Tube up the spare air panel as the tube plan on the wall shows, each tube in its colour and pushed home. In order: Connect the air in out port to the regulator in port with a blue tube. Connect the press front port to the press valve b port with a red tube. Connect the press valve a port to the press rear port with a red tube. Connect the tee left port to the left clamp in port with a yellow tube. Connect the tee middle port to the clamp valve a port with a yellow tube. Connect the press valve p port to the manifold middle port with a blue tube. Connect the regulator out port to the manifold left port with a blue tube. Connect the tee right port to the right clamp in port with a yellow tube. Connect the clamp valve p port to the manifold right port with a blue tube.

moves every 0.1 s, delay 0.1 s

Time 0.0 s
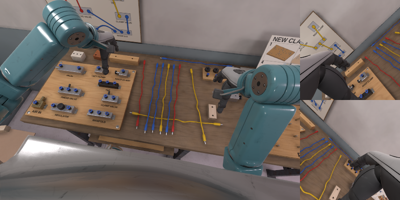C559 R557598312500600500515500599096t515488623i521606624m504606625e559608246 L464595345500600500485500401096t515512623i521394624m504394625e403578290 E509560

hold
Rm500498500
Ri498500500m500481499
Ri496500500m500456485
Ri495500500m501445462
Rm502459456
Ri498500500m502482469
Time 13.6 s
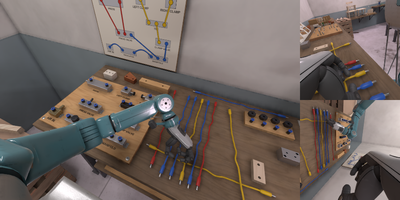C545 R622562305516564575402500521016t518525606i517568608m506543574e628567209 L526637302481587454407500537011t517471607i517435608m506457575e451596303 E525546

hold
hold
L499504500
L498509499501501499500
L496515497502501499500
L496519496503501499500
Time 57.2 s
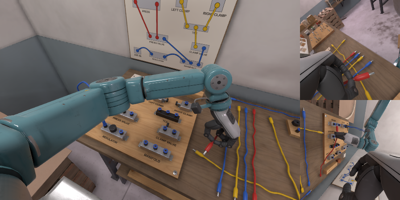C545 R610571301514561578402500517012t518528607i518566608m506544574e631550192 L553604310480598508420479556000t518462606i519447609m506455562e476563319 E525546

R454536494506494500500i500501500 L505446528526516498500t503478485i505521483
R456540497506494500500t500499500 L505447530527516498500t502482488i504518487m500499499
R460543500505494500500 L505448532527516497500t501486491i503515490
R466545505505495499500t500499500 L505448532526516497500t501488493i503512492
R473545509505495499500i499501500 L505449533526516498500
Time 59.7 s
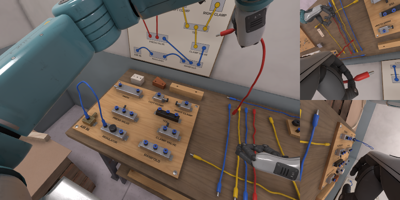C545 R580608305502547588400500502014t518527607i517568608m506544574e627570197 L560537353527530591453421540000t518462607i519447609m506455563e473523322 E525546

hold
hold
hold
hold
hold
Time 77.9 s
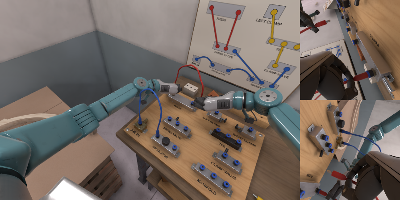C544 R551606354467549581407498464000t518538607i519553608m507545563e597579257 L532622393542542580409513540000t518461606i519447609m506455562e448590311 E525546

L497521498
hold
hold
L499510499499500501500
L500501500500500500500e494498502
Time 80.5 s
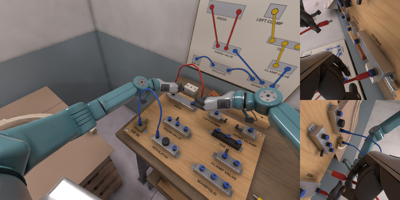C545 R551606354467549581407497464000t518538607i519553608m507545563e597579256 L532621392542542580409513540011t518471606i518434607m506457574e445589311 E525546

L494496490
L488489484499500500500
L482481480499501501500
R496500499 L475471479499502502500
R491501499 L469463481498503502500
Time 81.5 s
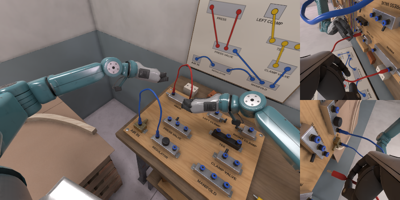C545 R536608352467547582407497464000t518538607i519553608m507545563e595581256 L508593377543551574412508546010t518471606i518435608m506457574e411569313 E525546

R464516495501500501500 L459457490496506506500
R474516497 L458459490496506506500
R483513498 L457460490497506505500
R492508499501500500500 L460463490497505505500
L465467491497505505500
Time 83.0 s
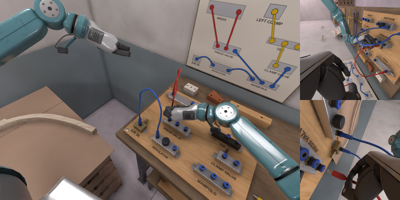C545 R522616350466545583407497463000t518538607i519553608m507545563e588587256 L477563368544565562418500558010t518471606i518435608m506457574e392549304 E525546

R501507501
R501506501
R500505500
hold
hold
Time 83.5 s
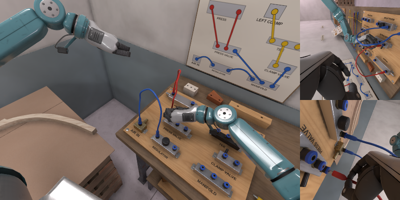C545 R522619350466545583407497463000t518538607i519553608m507545563e586588255 L477563368544565562418500558010t518471606i518435608m506457574e392549304 E525546

hold
R500505500499500498500
R499508500
R499507500499500498500
R500507499
R501509499
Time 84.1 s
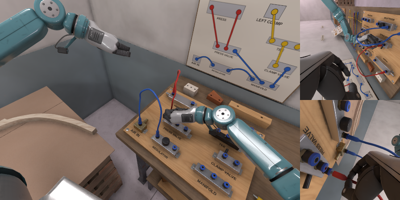C545 R522620350467546582407499464000t518538607i519553608m507545563e586588256 L477563368544564562418500558010t518471606i518435608m506457574e392549304 E525546

R501513498
R501517498
R502520498i505478483
R502518498
hold
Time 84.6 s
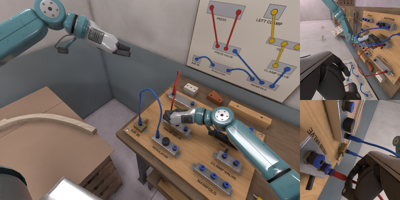C545 R522622350467545583407499464000t518538606i519553608m507545563e584589256 L477563368544564563418500558010t518471606i518435608m506457574e392550304 E525546

hold
hold
R501509498499500499500
R500501499500500500500
R500498500e504498500
R500497500
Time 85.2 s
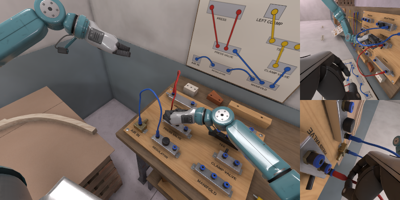C545 R522621350467546583407499464000t518538607i519553608m507545563e585589255 L477563368544565562418500558010t518471606i518435608m506457574e392549304 E525546

hold
Rt503521486i505480486
Rt502517489i503483489m500501498
Rt502513492i503487492
Rm500500499
Rt501512493i502489493m500499501
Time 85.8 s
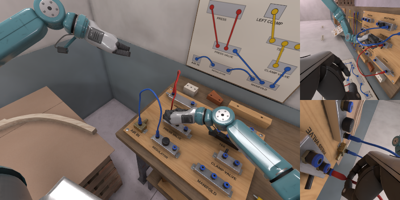C545 R522621350467545583407498464000t518537607i519553608m507546561e586589255 L477563368544565562418500558010t518471606i518435608m506457574e392549304 E525546

Rt501504496i501498496m500499505
Rt500496499i499508499m500497508
Rt499492501i498511500m500499510
Rt499491502i498511501m499500509
R500500499t499495500i499506500m499501505
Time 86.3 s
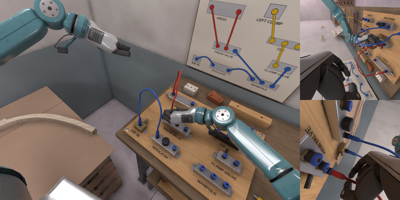C545 R522621350467545583407498464008t518531607i518563608m506543572e586589255 L477563368544565562418500558010t518471606i518435608m506457574e392549304 E525546

Ri500502500
hold
R501500497
R504497491i500499500
R508490484
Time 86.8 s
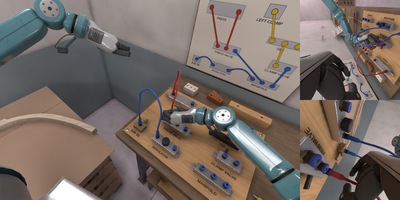C545 R522620348467545583407499464010t517529606i518565608m506544574e588589254 L477563368544565562418500558010t518471606i518435608m506457574e392549304 E525546

R513479479
R516466479499500500500
R518454483499501500500
R520447486499503500500e533473493
R523447488498505500500e532470493
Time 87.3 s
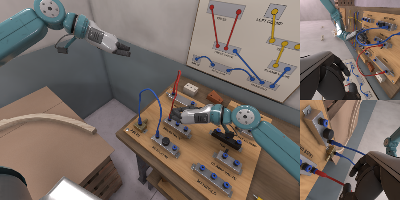C545 R531601339469546583406499466010t517529606i518565608m506544574e604581248 L477563368544564562418500558010t518471606i518435608m506457574e392549304 E525546

R530454488497507500500e530472489
R538463485496508500500
R546472482496509500500
R553478479496510500500
R557482478496510500500
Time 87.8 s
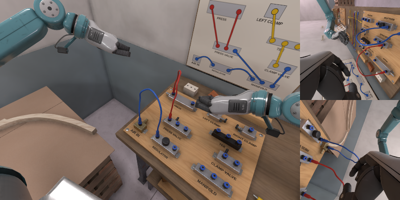C545 R553583330482552584402497481010t517529606i518565608m506544574e620569236 L477563368544564562418500558010t518471606i518435608m506457574e392549304 E525546

R558483477496510499500e524480460
R558483477496510499500e521478460
R559482477496510499500e516479462
R559482477496510500500e512481462
R558483477496510500500e509481464
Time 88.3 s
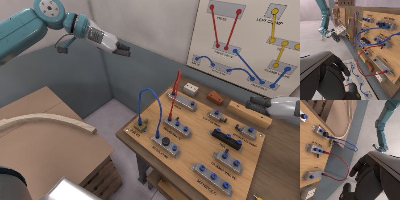C545 R581575320497557582400498497010t517529606i518565608m506544574e629561220 L477563368544564562418500558010t518471606i518435608m506457574e392549304 E525546

R558483478496510499500e507481467
R559483478496510499500e505481469
R556484479496509499500
R550485481496508499500
R539488485497507500500
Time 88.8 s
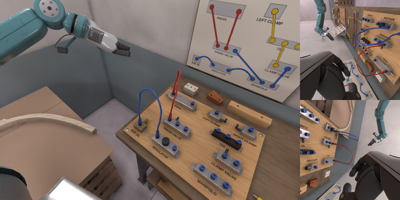C545 R614565307512563577401500516010t517529606i518565608m506544574e632550201 L477563368544564562418500558010t518471606i518435608m506457574e392549304 E525546

R527492490498505500500
R515496494499503500500
R506498498
hold
hold
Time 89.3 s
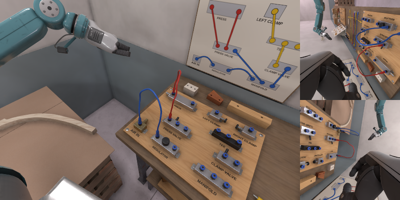C545 R622563305516565575402500521010t517529606i518565608m506544574e632548198 L477563368544565562418500558010t518471606i518435608m506457574e392549304 E525546

hold
B498497500
B494491501
B488482503
B482472505
B476464507
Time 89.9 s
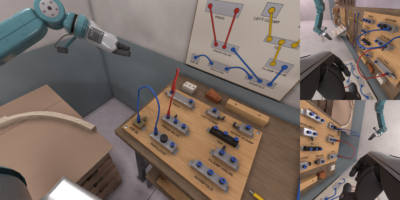C545 R622563304516565575402500521010t517529606i518565608m506544574e633548198 L477563368544565562418500558010t518471606i518435608m506457574e392549303 E525546

B472457508
B468451509
B466447509
B464445510
B464445510
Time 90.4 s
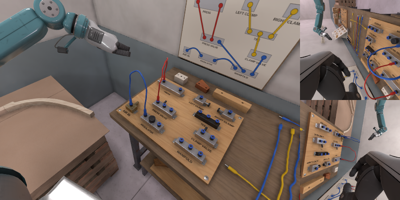C545 R622563305516565575402500521010t517529606i518565608m506544574e630548201 L477563368544564562418500558010t518471606i518435608m506457574e390549307 E525546

B465447510
B467450509
B470454508
B474461507
B480469506
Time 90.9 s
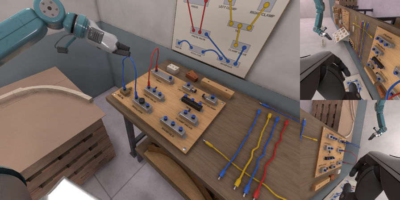C545 R622563305516564575402500521010t517529606i518565608m506544574e631548201 L477563368544564563418500558010t518471606i518435608m506457574e391549307 E525546

B485477504
B491486502
hold
hold
hold
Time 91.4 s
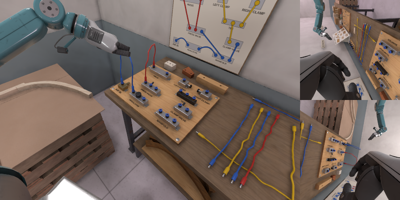C545 R622563305516564575402500521010t517529606i518565608m506544574e632548198 L477563368544564563418500558010t518471606i518435608m506457574e392549304 E525546

hold
hold
hold
hold
hold
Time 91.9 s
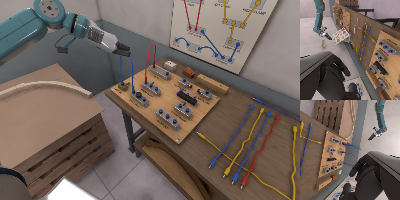C545 R622563305516564575402500521010t517529606i518565608m506544574e632548198 L477563368544565562418500558010t518471606i518435608m506457574e392549304 E525546

hold
E496500
E477500
E445500
E413500
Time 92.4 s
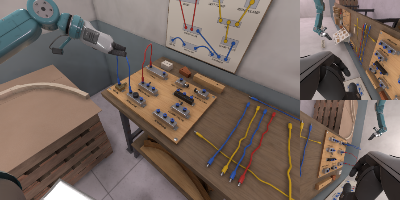C545 R615563315509565576401500512010t517529606i518565608m506544574e635548210 L465563365539565566414500550010t518471606i518435608m506457574e386549294 E520546

E391500
E389500
E406500
E439500
hold
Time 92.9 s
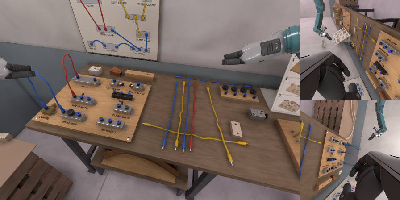C545 R557563359470565570408500461010t517529606i518565608m506544574e626548278 L402563329501565576400500501010t518471606i518435608m506457574e369549228 E490546

hold
hold
hold
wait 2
R498505498497501500500
R496512496492503499500
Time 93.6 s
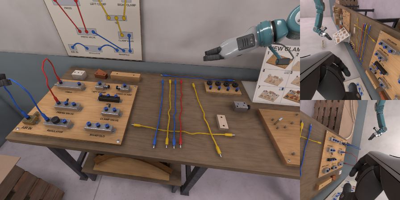C545 R552563361468565569409500458010t517529606i518565608m506544574e624548283 L398563324497565576400500497010t518471606i518435608m506457574e369549222 E487546

R493523492485505498500
R491532489479507497500
R488542486473509496500
R487547485470510496500
R486549484468510495500
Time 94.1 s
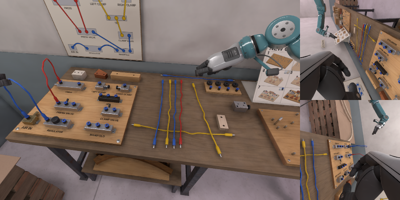C545 R547582354480589541404491473010t517529606i518565608m506544574e620552288 L398563324497565576400500497010t518471606i518435608m506457574e369549222 E487546

R487550484468511495500
R487550484468511496500e482514516
R487551485469511496500e480516516
R487551485469511496500e477519517
R487552485469510495500
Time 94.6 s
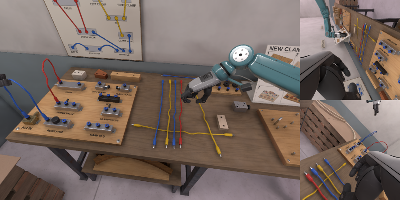C545 R541609344491599487400491498010t517529606i518565608m506544574e610561296 L398563324497565576400500496010t518471606i518435608m506457574e369549222 E487546

R488551486472509496500
R489551487476508497500
R492550488483506497500
R493545490489504498500
R495534492495502499500
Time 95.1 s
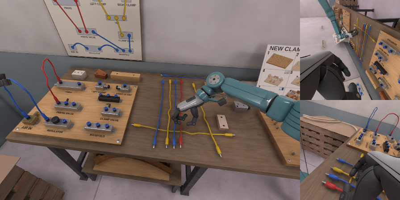C545 R536633336494588453401499512010t517529606i518565608m506544574e599572300 L398563324497565576400500497010t518471606i518435608m506457574e369549222 E487546

R497522495
R499511498
hold
hold
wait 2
R499503498500499500500
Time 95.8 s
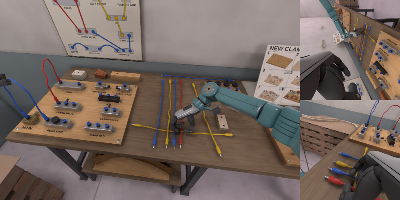C545 R535641334493587451401500513010t517529606i518565608m506544574e595577300 L398563324497565576400500497010t518471606i518435608m506457574e369549222 E487546

R499507496500498500500
R499512494501498500500t501501500
R499514495501498500500t500502500i500498500e497503500
R499513496t500503499i500497499
R500510498t500501500i500499500
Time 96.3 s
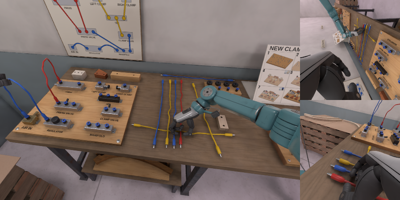C545 R535646332495587451401500510009t517530606i518564608m506544574e593578299 L398563324497565576400500497010t518471606i518435608m506457574e369549222 E487546

Rt500503499i500497499m500500499
Rt500500501i500500501m500500501
Rt500501501i500498501
Rt500503501i500496501
Rt500504500
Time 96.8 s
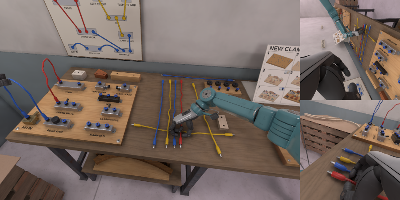C545 R534647332494587452401499510005t517532607i518562608m506543574e593579299 L398563324497565576400500497010t518471606i518435608m506457574e369549222 E487546

R501504498i500495500
Rt500503499i500495500
Ri500495500
Rt500502500i501495500
Rt500502500i500500499
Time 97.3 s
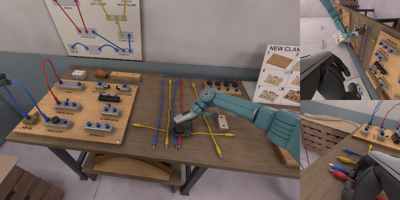C545 R534647332494587452401499510000t517536606i518557608m506543574e593579299 L398563324497565576400500497010t518471606i518435608m506457574e369549222 E487546

Rt500503500i500501500
hold
Rt501504499
Rt501504499
Rt501505499
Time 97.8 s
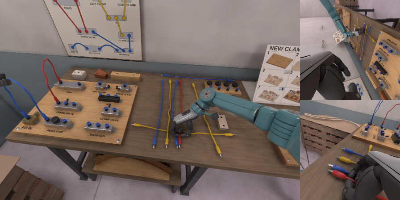C545 R534647332494587452401499510000t517538607i519558608m506543574e593579299 L398563324497564576400500497010t518471606i518435608m506457574e369549222 E487546

hold
Rt501504497i501495498m500500499
Rt502513491i502486492m500500497
Rt504521484i504480486
Rt504523483i503479485m501500497
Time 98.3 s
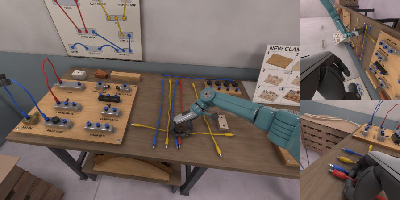C545 R534647332494587452401499510000t518540606i521557607m506544574e593579299 L398563324497565576400500497010t518471606i518435608m506457574e369549222 E487546

Ri501481486m501500497
Rm500500497
Rm500500497
Rm500500497
Rm500500497
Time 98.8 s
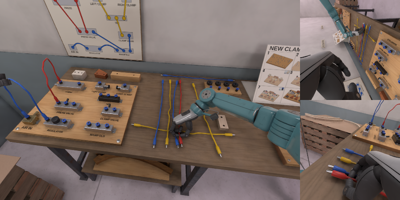C545 R534647332494587451400499510000t517540606i519556606m506545570e593579299 L398563324497564576400500497010t518471606i518435608m506457574e369549222 E487546

Rm500500497
Rm500500497
Rm500500497
Rm500500497
R502502500
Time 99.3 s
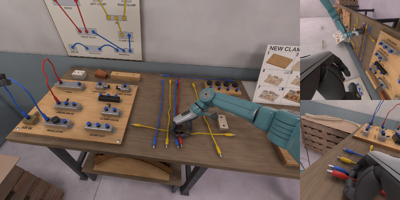C545 R534647332494587451400499509000t517540606i519556606m506546566e593579299 L398563324497564576400500497010t518471606i518435608m506457574e369549222 E487546

R502500500m500500498
R502494501500500499500m500499498
R502487502501499499500
R501477502504497498500
R500468502507495498500
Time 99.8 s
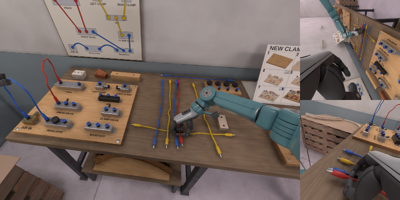C545 R535644332496588452400500509000t517541606i519556606m506545563e594578299 L398563324497565576400500497010t518471606i518435608m506457574e369549222 E487546

R500458503512492497500 L503501499
R501451503516489496500 L508502499500501500500
R501446504520485495500e516468504 L517505498501503500500
R501443506522483494500 L526507498502504499500t500501500
R502442509524482493500 L536510496502505499500
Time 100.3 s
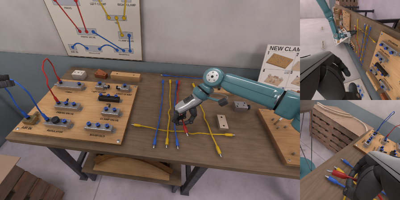C545 R536620335509597479401507490000t517541606i519556606m506545563e604562300 L403564324499564577400500499010t518471606i518435608m506457574e369550222 E487546

R503443510526481493500 L545513495502507499500i500499500
R504444513526481493500 L552515495503508500500
R505445515526481493500 L557516494503509499500
R506446518526481493500 L559516494503509499500e506513518
R507447518526481493500 L560516494503509499500t500501500e508514522
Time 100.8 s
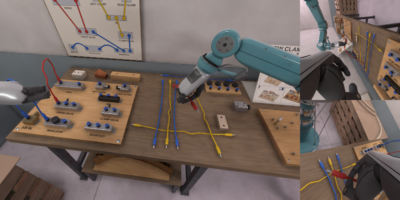C545 R538593342519595526409527468000t517540606i519556606m506545563e607552302 L426571322509561579401501511011t518472607i518434608m506457574e370555226 E487546

R507447518526481493500 L560516494503510499500e510517525
R507448519526481493500 L560517494503510499500i500499500
R507448519526482493500e506480496 L560518495503509499500
R508448519526482493500 L559520496503509499500t500501500
R508451517524482494500 L556522498503509498500
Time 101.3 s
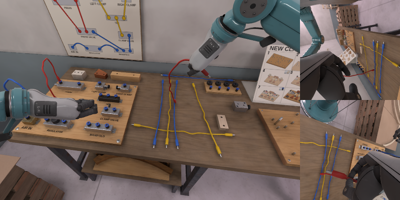C545 R541561355510565575430558459000t517540606i519556606m506545563e609539301 L461580320524556580404501529013t518472607i518433608m506457574e379567243 E487546

R507455516522483494500 L554526500503509499500
R506462515519487495500 L552530503503509499500
R505470512516489496500 L550533505503509499500
R503480508511492497500 L545534507503509499500
R502487505507495498500 L542534507503508499500
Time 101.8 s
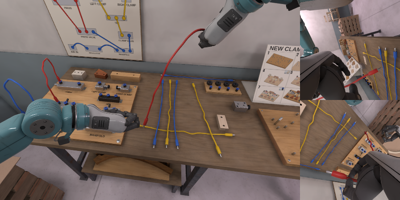C545 R544540363493535593445577467000t517540606i519556606m506545563e612536298 L489595321538551577410501544013t518473606i518433608m506457574e395580256 E487546

R501493503504498499500 L535529507503507499500
R501497501 L528524505502505500500
L519516504501504500500
R500500499500500501500 L512510502
L506505501500501500500
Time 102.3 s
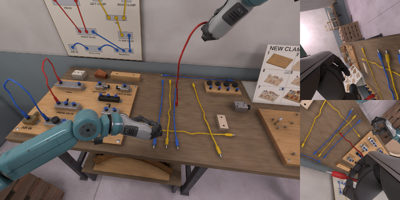C545 R544537364490531595447579469000t517540606i519556606m506545563e612535298 L504607324547547575415500553013t518473606i518433608m506457574e405586261 E487546

hold
L500500500
hold
hold
hold
